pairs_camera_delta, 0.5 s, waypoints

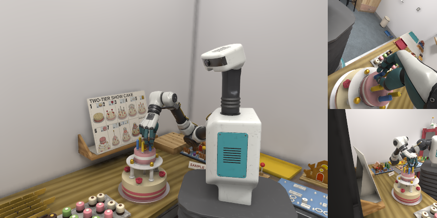R -60 158 1139, -6 99 16, -32 14 -94, 10, tips 15 34 124, 24 57 125, 5 61 125, -10 43 56, -22 42 51. Base. Camera 691, 4 -97 -25

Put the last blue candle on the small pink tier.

position x=+2 y=-38 z=-10 grip=+8 thumb thumb_x=+0 thumb_y=-3 thumb_z=+0 index index_x=+0 index_y=+6 index_z=+0 middle middle_x=+1 middle_y=+2 middle_z=+0 ring ring_x=+0 ring_y=-2 ring_z=+8 little little_x=+0 little_y=-1 little_z=+6 | base forward=+0 left=+0 turn_left=+0.0
